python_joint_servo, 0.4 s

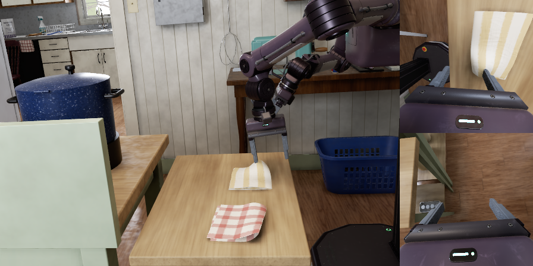R joints 0 44 -44 131 -6 -78 65, 403 -122 794, 56 0 -83, 0 -100 0, 110. L joints 93 51 -118 105 -69 0 51, 410 252 769, -12 1 -99, 99 -2 -12, 80. Torso joints 673. Camera 449 1464 1224, 13 -95 -29, -99 -11 -8
right.servo_j([0.000, 0.765, -0.764, 2.291, -0.111, -1.353, 1.132])
right.gripper.move(0.110)
left.servo_j([1.622, 0.888, -2.056, 1.826, -1.207, 0.008, 0.894])
left.gripper.move(0.080)
torso.move(0.673)

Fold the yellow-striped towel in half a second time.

right.servo_j([-0.002, 0.763, -0.760, 2.293, -0.113, -1.354, 1.130])
left.servo_j([1.590, 0.871, -2.088, 1.824, -1.153, -0.023, 0.905])
